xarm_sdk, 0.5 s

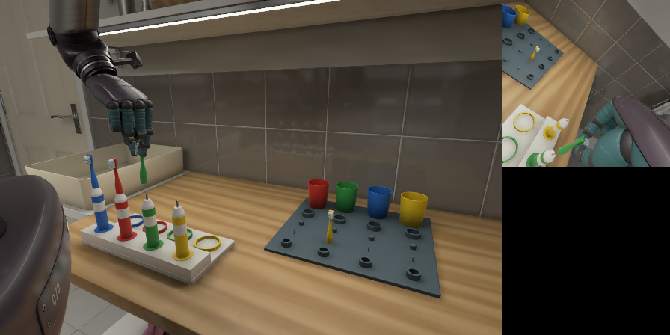R 265 302 236, -1 -6 -100, 49 -87 5, 0, tips 15 36 124, 16 54 126, 6 45 63, -10 43 56, -22 42 51. Base. Camera 196 -241 351, 46 84 -29, 87 -49 -3
arm.set_servo_cartesian([264.7, 302.1, 235.8, 177.0, 2.1, 29.3])
arm.set_gripper_position(0)
arm.move_thumb(15.4, 35.6, 123.9)
arm.move_index(16.3, 54.5, 125.8)
arm.move_middle(6.2, 44.6, 63.2)
arm.move_ring(-10.0, 42.9, 56.0)
arm.move_little(-22.0, 41.5, 51.1)
base.move(0.0, 0.0, 0.0)

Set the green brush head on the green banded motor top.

arm.set_servo_cartesian([267.4, 301.9, 220.7, 177.2, 3.3, 29.3])
arm.set_gripper_position(5)
arm.move_thumb(16.1, 42.5, 121.8)
arm.move_index(17.7, 46.2, 123.1)
arm.move_middle(6.2, 44.6, 63.5)
arm.move_ring(-10.2, 42.7, 56.2)
arm.move_little(-21.7, 41.5, 51.0)
base.move(0.1, 0.1, 0.0)
